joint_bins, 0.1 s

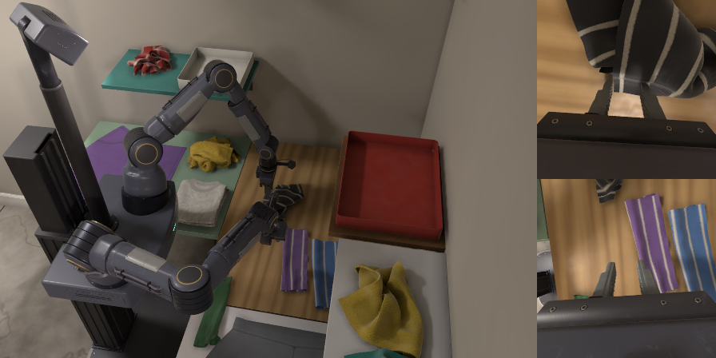R joints 16 76 62 89 -74 58 -22, 500 64 910, 3 42 -91, 100 -5 1, 31. L joints 33 50 3 96 -42 30 5, 434 396 775, 0 0 -100, -1 -100 0, 40. Torso joints 565. Base. Camera 681 -927 2154, -13 70 -70, 99 16 -2

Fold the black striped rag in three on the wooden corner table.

128 128 128 128 128 128 128 71 129 130 128 127 128 127 128 92 128 128 128 128
